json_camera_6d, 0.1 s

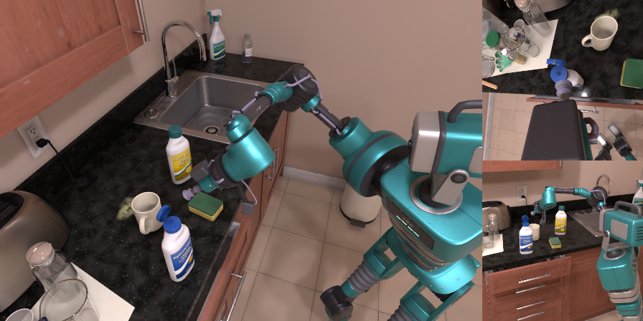R -118 75 681, -77 47 44, 13 -56 82, 40. Camera 927, 0 -75 -67
{"arm": {"position": [-0.118, 0.075, 0.681], "rotation": [-0.628, -0.688, -0.364, 0.133, -0.555, 0.821], "gripper": 0.040}}

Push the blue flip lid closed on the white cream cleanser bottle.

{"arm": {"position": [-0.117, 0.079, 0.677], "rotation": [-0.627, -0.689, -0.363, 0.131, -0.553, 0.823], "gripper": 0.040}}
